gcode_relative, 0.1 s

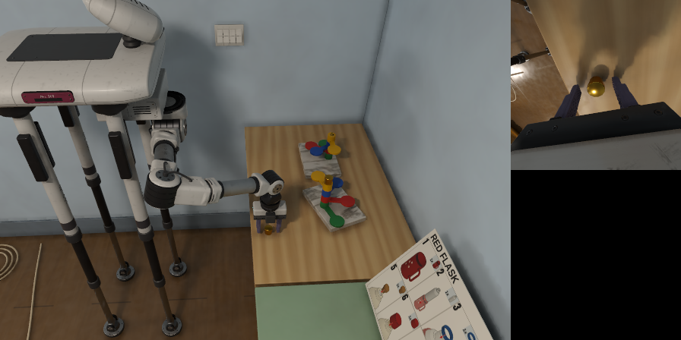R 572 -226 21, -2 -1 -100, 100 0 -2, 58. Base. Camera 466 -1173 1124, 5 75 -65, 100 -6 0

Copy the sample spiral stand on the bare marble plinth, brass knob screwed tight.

G91 G1 X0.0 Y0.0 Z0.4 A0.0 B0.0 C0.0 S18.1
